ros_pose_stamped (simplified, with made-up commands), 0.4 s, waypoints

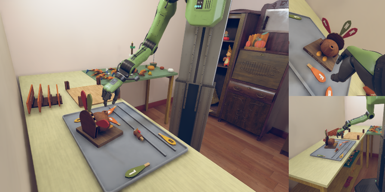R 396 -360 113, 6 -18 -98, 98 -18 9, 25, tips 15 19 125, 15 75 125, 6 43 74, -10 40 66. Base. Camera 1060 142 495, -85 -38 -37, -43 90 6
pose: {position: {x: 0.3959, y: -0.3599, z: 0.1129}, orientation: {x: 0.766, y: 0.636, z: -0.034, w: 0.086}}
gripper: {position: 0.0249}
thumb: {thumb_x: 0.0146, thumb_y: 0.0190, thumb_z: 0.1246}
index: {index_x: 0.0151, index_y: 0.0747, index_z: 0.1252}
middle: {middle_x: 0.0061, middle_y: 0.0430, middle_z: 0.0744}
ring: {ring_x: -0.0100, ring_y: 0.0403, ring_z: 0.0662}
base: {forward: 0.0000, left: 0.0000, turn_left: 0.000}

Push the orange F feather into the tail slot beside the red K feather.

pose: {position: {x: 0.3871, y: -0.3580, z: 0.0346}, orientation: {x: 0.815, y: 0.578, z: -0.030, w: 0.023}}
gripper: {position: 0.0245}
thumb: {thumb_x: 0.0147, thumb_y: 0.0191, thumb_z: 0.1247}
index: {index_x: 0.0149, index_y: 0.0737, index_z: 0.1258}
middle: {middle_x: 0.0061, middle_y: 0.0432, middle_z: 0.0746}
ring: {ring_x: -0.0100, ring_y: 0.0403, ring_z: 0.0663}
